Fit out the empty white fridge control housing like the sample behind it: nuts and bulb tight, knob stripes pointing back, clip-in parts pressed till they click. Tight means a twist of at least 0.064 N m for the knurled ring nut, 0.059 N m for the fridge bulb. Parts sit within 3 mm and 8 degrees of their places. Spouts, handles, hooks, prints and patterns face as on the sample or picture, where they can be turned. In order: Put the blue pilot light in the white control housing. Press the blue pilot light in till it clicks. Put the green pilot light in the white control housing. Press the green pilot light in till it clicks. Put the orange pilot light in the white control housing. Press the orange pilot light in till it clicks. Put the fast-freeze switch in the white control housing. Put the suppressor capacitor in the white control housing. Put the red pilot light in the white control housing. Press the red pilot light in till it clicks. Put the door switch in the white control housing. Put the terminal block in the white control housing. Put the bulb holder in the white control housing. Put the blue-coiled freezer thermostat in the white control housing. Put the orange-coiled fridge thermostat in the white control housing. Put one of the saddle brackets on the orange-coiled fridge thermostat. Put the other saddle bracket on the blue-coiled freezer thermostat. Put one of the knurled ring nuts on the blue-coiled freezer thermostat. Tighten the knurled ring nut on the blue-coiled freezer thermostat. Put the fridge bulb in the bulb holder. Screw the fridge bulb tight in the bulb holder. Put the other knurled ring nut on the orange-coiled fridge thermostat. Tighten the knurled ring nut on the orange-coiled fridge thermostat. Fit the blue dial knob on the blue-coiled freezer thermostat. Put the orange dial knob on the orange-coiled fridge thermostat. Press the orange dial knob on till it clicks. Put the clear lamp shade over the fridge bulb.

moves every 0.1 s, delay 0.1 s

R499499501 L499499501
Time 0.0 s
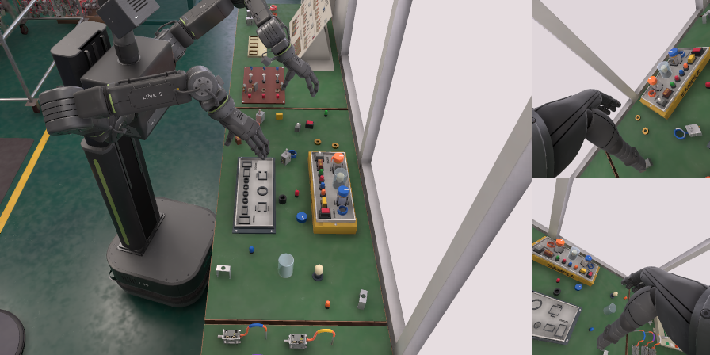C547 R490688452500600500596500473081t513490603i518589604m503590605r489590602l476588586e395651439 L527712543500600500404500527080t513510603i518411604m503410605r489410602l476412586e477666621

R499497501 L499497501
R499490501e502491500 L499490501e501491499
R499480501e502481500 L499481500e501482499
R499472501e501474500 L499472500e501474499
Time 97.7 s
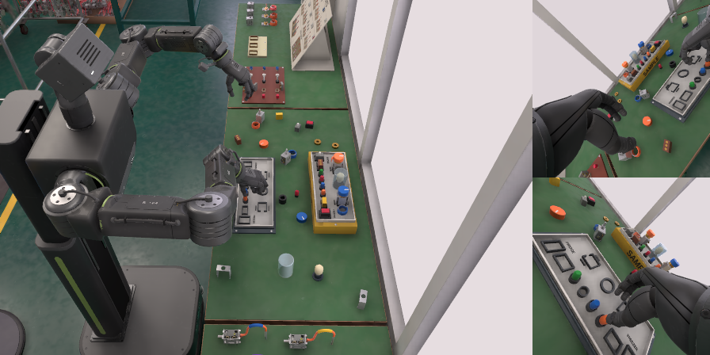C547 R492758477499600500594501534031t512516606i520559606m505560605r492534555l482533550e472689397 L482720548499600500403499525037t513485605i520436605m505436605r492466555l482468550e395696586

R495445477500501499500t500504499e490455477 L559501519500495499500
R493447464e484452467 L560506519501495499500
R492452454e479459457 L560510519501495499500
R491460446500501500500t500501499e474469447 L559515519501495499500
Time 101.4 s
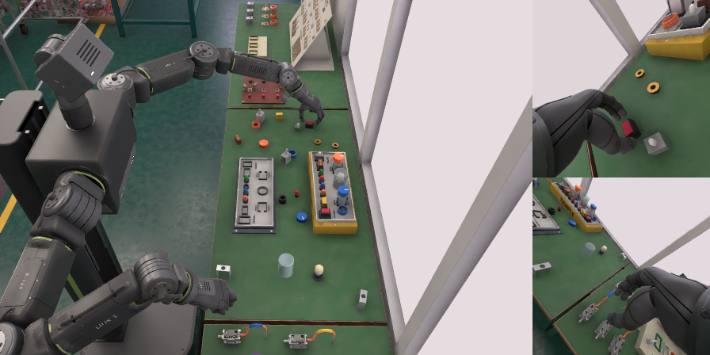C547 R476724366500600500597500525028t512519604i520559606m505560605r492534555l482533550e388699328 L542764568500600499402500520038t512486605i520435605m505435605r492466555l482468550e449700564

hold
hold
hold
Lt500496500i500503500m500502500
Lt500494500i500505500m500504500
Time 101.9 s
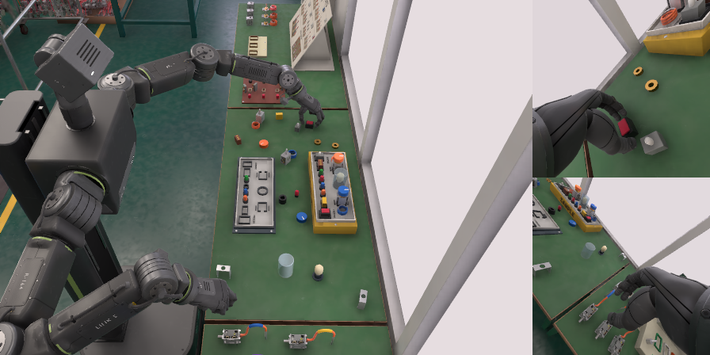C547 R476724366500600500597500525028t512519604i520559606m505560605r492534555l482533550e388699328 L542766568500600499402500520037t512486605i520435605m505435605r492466555l482468550e449701564

Lt500494500i500505500m500504500
Lt500495500i500505500m500504500
Lt500496500i500505500m500504500
Lt500501500i500503500m500504500
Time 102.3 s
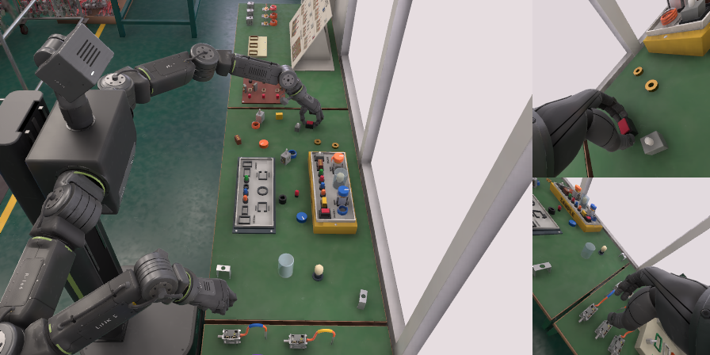C547 R476724366500600500597500525028t512519604i520559606m505560605r492534555l482533550e388699328 L542766568500600499402500520027t513480605i520441606m505440605r492466555l482468550e449701564

Lt500499500i500501500m501500500
Lt501489498i499505499m500503499
Lt502479494i499509498m500506498r500500498l500500498
Lt503474491i498512496m499510496l501500498
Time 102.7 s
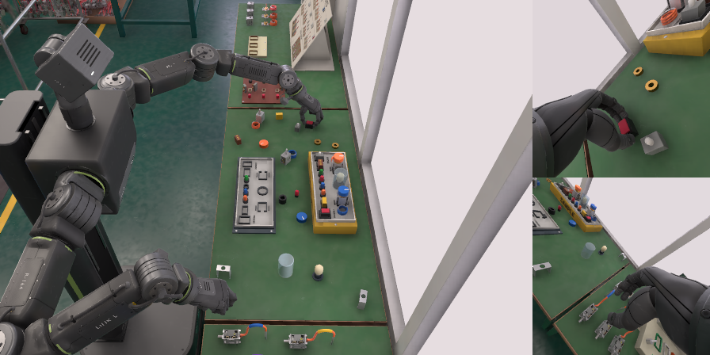C547 R476724366500600500597500525028t512519604i520559606m505560605r492534555l482533550e388699328 L542766568500600499402500520025t513479605i520442606m506441605r492466555l482468550e449701564

L499498500t502477491m499511496r500500497
L499496500t502477492i498514496m499512496l501499498
L499490500r500500498
L498480500r500500498l500500498
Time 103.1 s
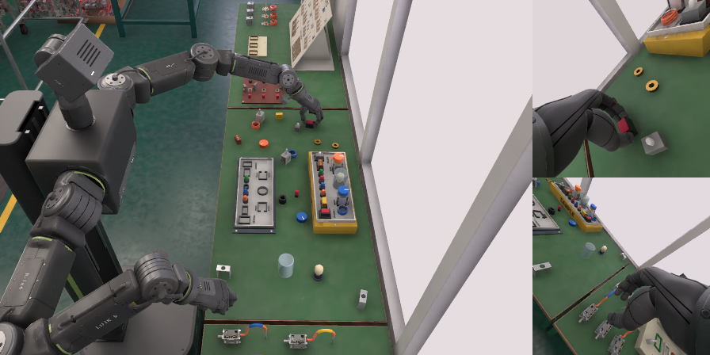C547 R476724366500600500597500525028t512519604i520559606m505560605r492534555l482533550e388699328 L542765568500600499402500520023t512477604i520442605m505442605r492466552l483467547e449701564

L498471500e497483505
L499475500r499500498l500500498e497485503
L499486500e501491500
Lr500500498
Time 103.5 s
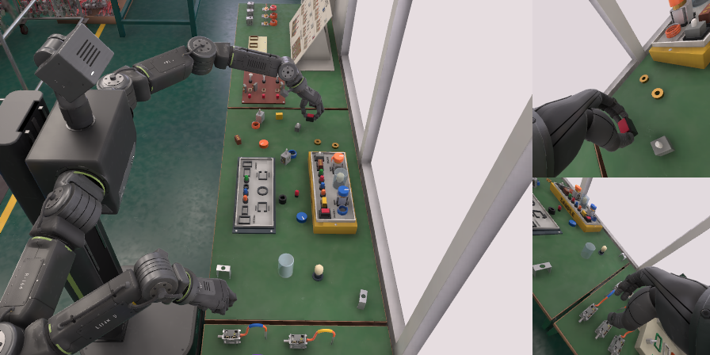C547 R475724366500600500597500525028t512519604i520559606m505560605r492534555l482533550e388699328 L542757568500600499402500520023t512478604i520442605m505442605r492466550l482467545e448696566

hold
Lr500499498l500499499
B500499500
B501491500
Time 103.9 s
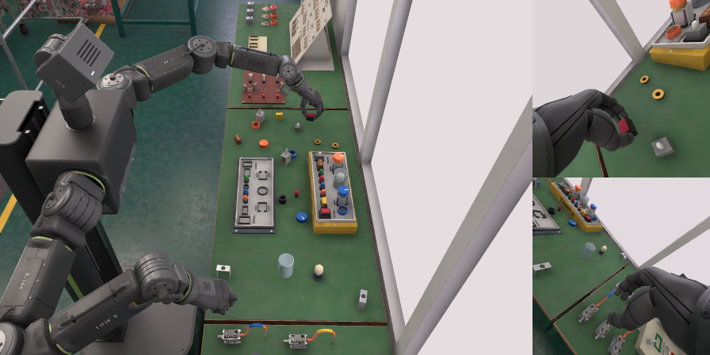C547 R476724366500600500597500525028t512519604i520559606m505560605r492534555l482533550e388699328 L542757568500600499402500520023t512478604i520442605m505442605r492466548l482466544e448695566

B501477500
L499498497501500500500 B502467500
B502466500
B502476500
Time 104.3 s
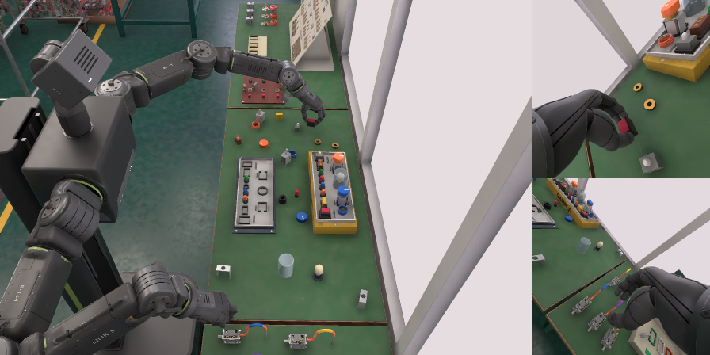C547 R476724356500600500597500525028t512519604i520559606m505560605r492534555l482533550e388699320 L542757558500600500402500520023t512478604i520442605m505442605r492465548l482466543e448695557

hold
hold
hold
hold
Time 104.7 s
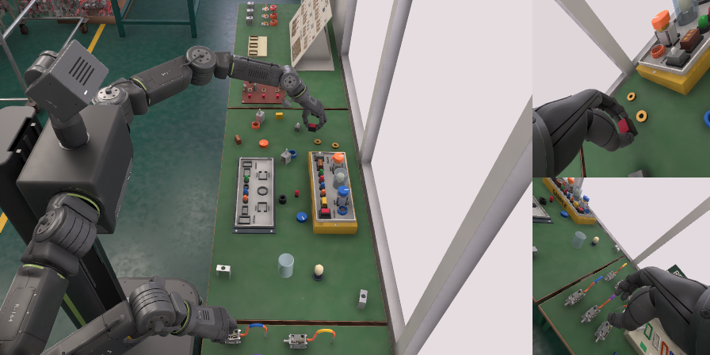C547 R477723352500600500597500525028t512519604i520559606m505560605r492534555l482533550e389699313 L542757555500600500402500520023t512478604i520442605m505442605r492465548l482466543e449695551

hold
hold
hold
hold
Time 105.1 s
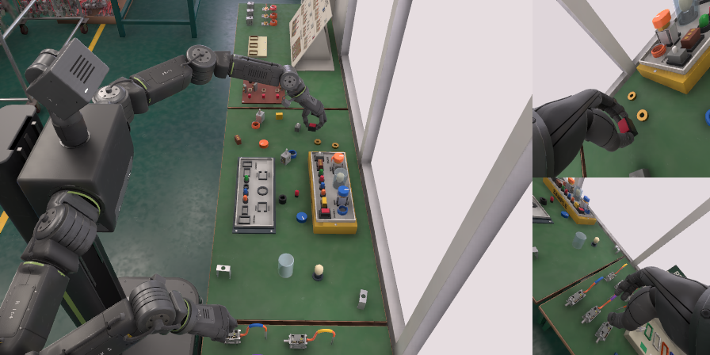C547 R477724351500600501597500525028t512519604i520559606m505560605r492534555l482533550e389699314 L543757554500600500402500520023t512478604i520442605m505442605r492465548l482466543e449695551

hold
hold
hold
hold
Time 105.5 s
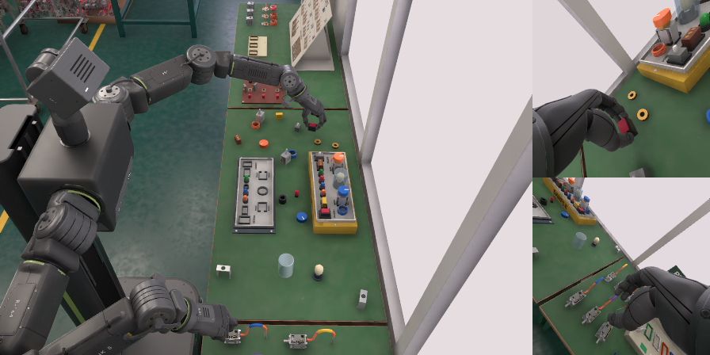C547 R477724352500600500597500525028t512519604i520559606m505560605r492534555l482533550e389699314 L543757554500600500402500520023t512478604i520442605m505442605r492465548l482466543e449695551

L495489493
L491480486500499500500
L482476472500498500500
L474479459500498500500
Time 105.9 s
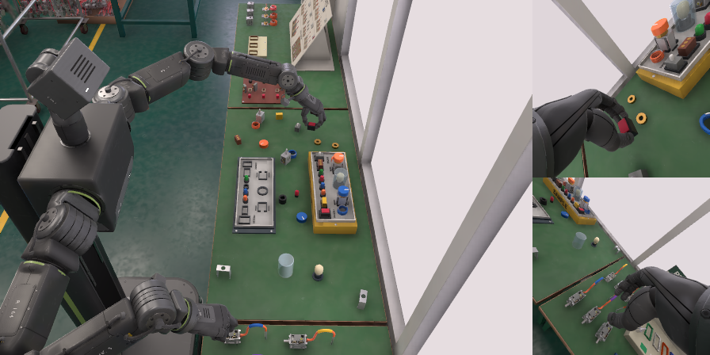C547 R477724352500600500597500525028t512519604i520559606m505560605r492534555l482533550e389699314 L541753551500600500402500519023t512478604i520442605m505442605r492465548l482466543e447692553

L469485450500497500500
L467491446499497500500
L467496445499497500500
L467498445499497501500
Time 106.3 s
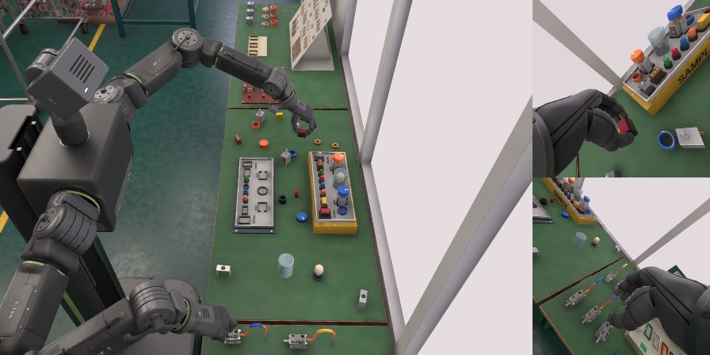C547 R477724351500600500597500525028t512519604i520559606m505560605r492534555l482533550e389699314 L531748534501600500401501516023t512478604i520442605m505442605r492465548l482466543e439685559

L467499445500497501500
L467499445500496501500
L467499445500496500500
L467499445499496500500
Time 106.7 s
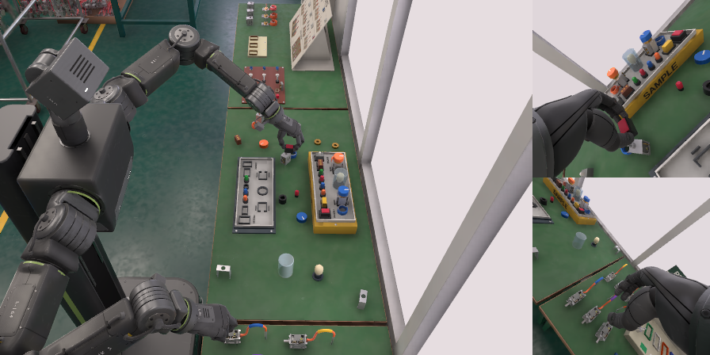C547 R477724351500600500597500525028t512519604i520559606m505560605r492534555l482533550e389699314 L519748514500600501401500511023t512478604i520442605m505442605r492465548l482466543e437683560

L467500445499497500500
L467500445499497500500
L467500445500496501500e525495480
L467500446500496501500e528494476
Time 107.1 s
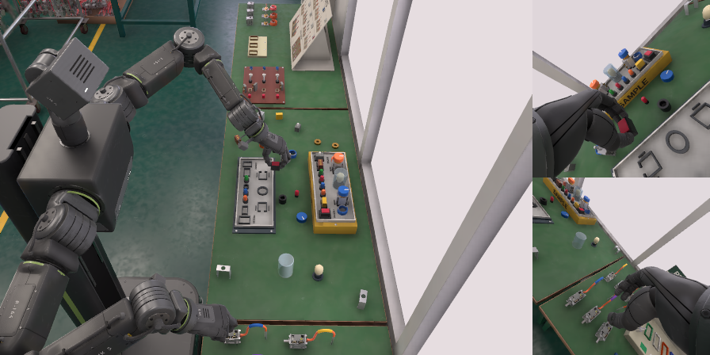C547 R477724351500600500597500525028t512519604i520559606m505560605r492534555l482533550e389699314 L508748494501600500400501507023t512478604i520442605m505442605r492465548l482466543e442683557

L468502446500496501500e532491469
L467504446499497500500e533494465
L468507447499497500500e535495457
L468511448499497500500e535492451
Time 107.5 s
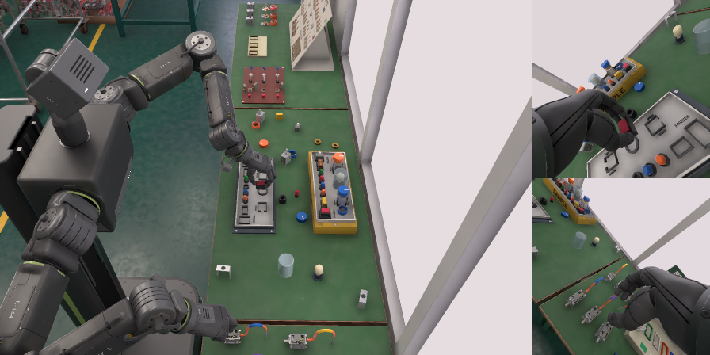C547 R477724351500600500597500525028t512519604i520559606m505560605r492534555l482533550e389699314 L497749475500600500400500502023t512478604i520442605m505442605r492465548l482466543e452680546

L471518453e533489444
L475524461500498500500e528491444
L483526475e520500458
L491524488e512508476
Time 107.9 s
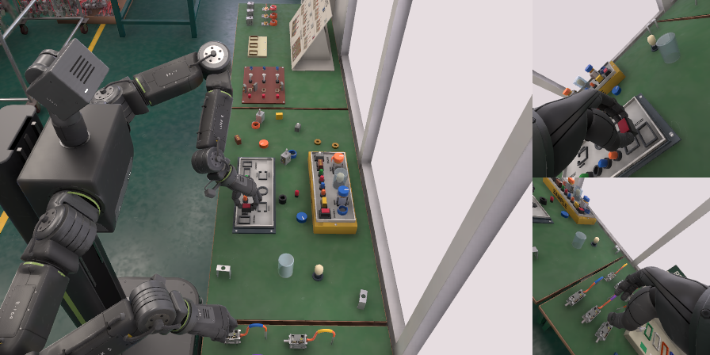C547 R477724351500600500597500525028t512519604i520559606m505560605r492534555l482533550e389700314 L487756458501600501400501499023t512478604i520442605m505442605r492465548l482466543e464677528

L496516497
hold
hold
hold
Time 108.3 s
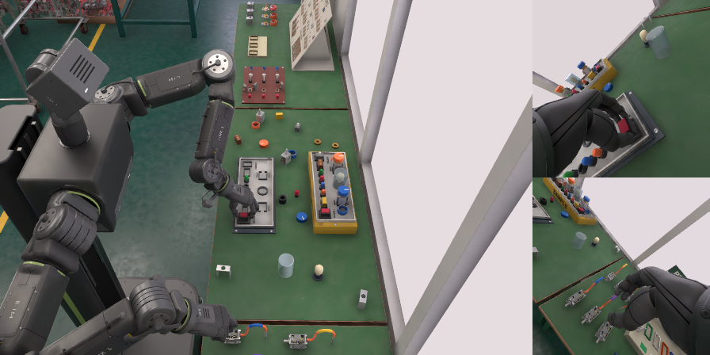C547 R477724351500600500597500525028t512519604i520559606m505560605r492534555l482533550e389699314 L486761456500600500400500498023t512478604i520442605m505442605r492465548l482466543e468680522

hold
hold
hold
L500499502
hold
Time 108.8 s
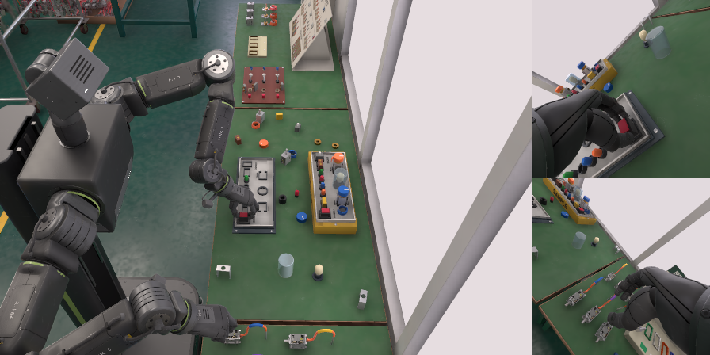C547 R477724351500600500597500525028t512519604i520559606m505560605r492534555l482533550e389699314 L486761456500600500400500499023t512478604i520442605m505442605r492465548l482466543e468680522

L499499502500499500500
hold
hold
L499500501
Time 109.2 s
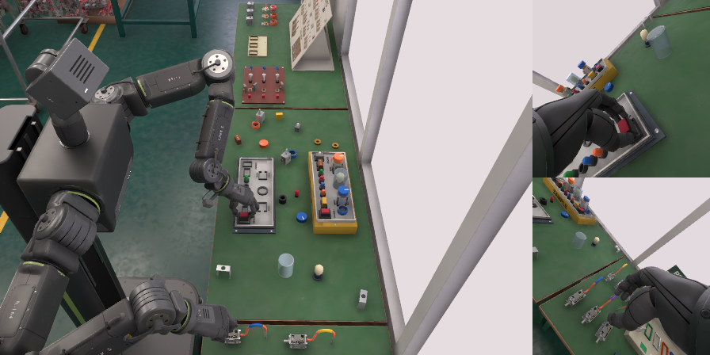C547 R477724351500600500597500525028t512519604i520559606m505560605r492534555l482533550e389699314 L486761457500600500400500498023t512478604i520442605m505442605r492465548l482466543e467680522

hold
L500500501
L500501501499500501500
L500504501
L500507501
L500508501
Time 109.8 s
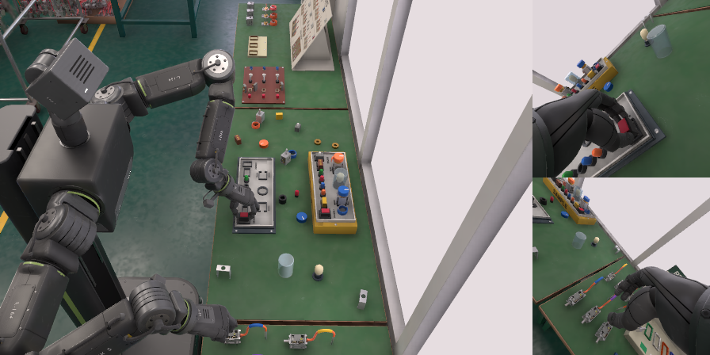C547 R477724351500600500597500525028t512519604i520559606m505560605r492534555l482533550e389699314 L486762457499600500400499498023t512478604i520442605m505442605r492465548l482466543e467680522

L499507501
L499505501
L499506501
L499508501
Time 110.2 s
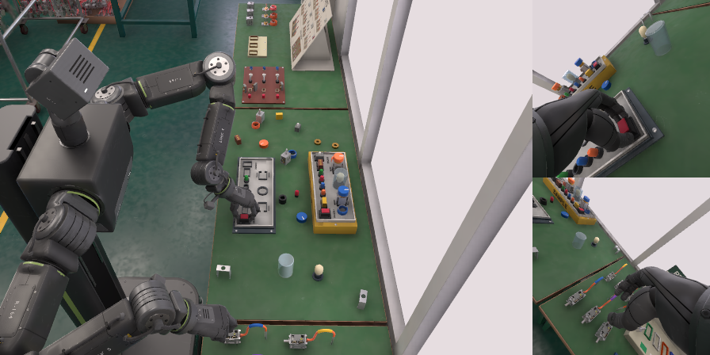C547 R476724351500600500597500525028t512519604i520559606m505560605r492534555l482533550e389699314 L486764457500600499400500498023t512478604i520442605m505442605r492465548l482466543e468682522

L499509501
L499509501
hold
hold
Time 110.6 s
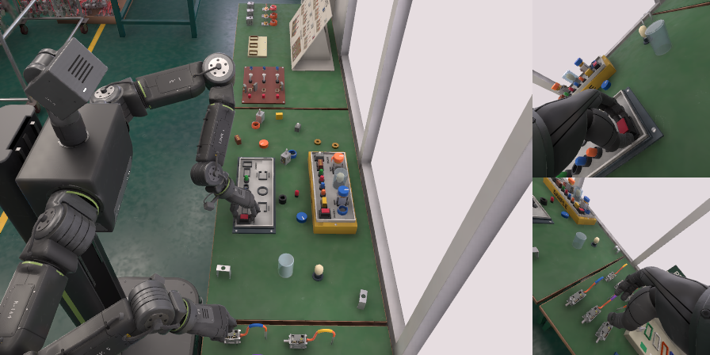C547 R476724351500600500597500525028t512519604i520559606m505560605r492534555l482533550e389699314 L487764457500600499400500498023t512478604i520443605m505442604r492465548l482466543e468683522

L499504502t502481495i499509498m500508498r500499500
L499500502t501494499i500503500m500503500
L499500501t500501500i500499500m500499500r500501500
Lt500501500i500499500m500499500r500501500
Lt500501500i500498500m500498500
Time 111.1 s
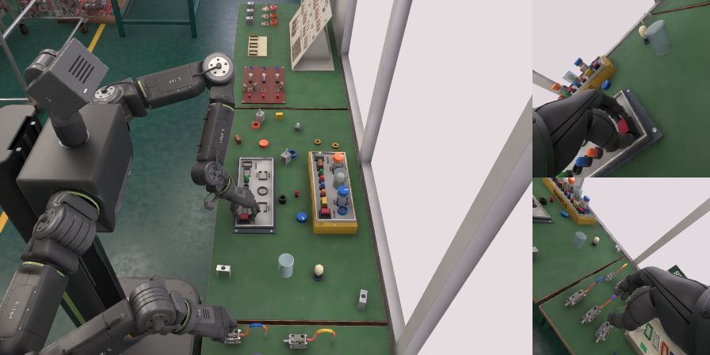C547 R477724351500600501597500525028t512519604i520559606m505560605r492534555l482533550e389699314 L487764457500600500400500498025t512480605i520442606m505442605r492465548l482466543e468682522

L498498502t500502500i500497500m500498500
L499487503500499500500t500506500i500495500m500495500r500500501l500500501e498488500
L501475508500497500500t500507500m500495500l500500502e494479505
L504470523500492499500t501504500m500497501r500500504l500501502e488467512
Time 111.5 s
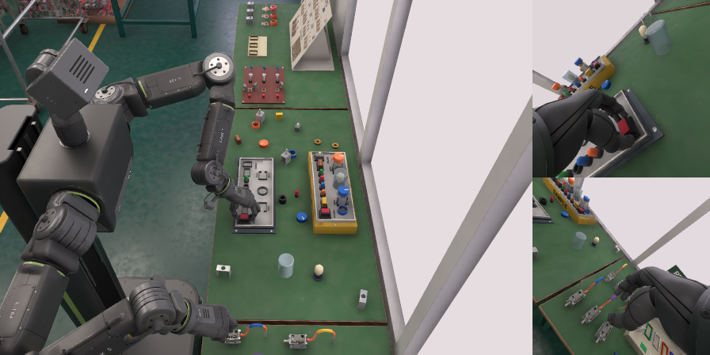C547 R477724351500600500597500525028t512519604i520559606m505560605r492534555l482533550e389699314 L486763457499600500400499497030t512482604i520439605m505439605r492466548l482466544e468681522

L507472540500487500500l500501505e480469526
L511479554500482500500t501499500e476478535
L513486560500480500500r500500502e474490540
L514493563501478500500r500500502e475497537
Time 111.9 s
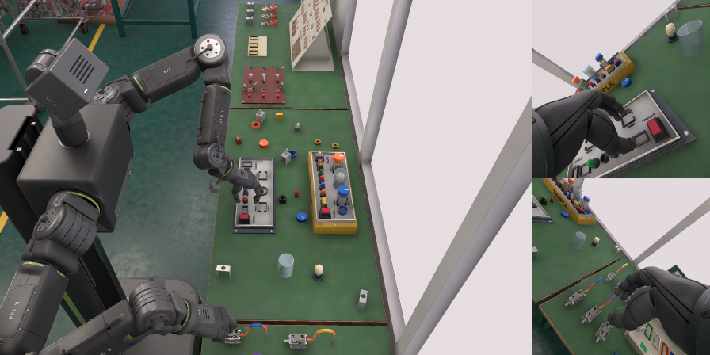C547 R477724351500600501597500525028t512519604i520559606m505560605r492534555l482533550e389699314 L489753468500600499401500484037t513486604i520436605m505436606r492466552l482467548e461671531

L513497563501477500500l501500501e475502535
L513499564501475500500r500500502e475504532
L513499563500474500500e476505528
L513500564500473500500e477506525
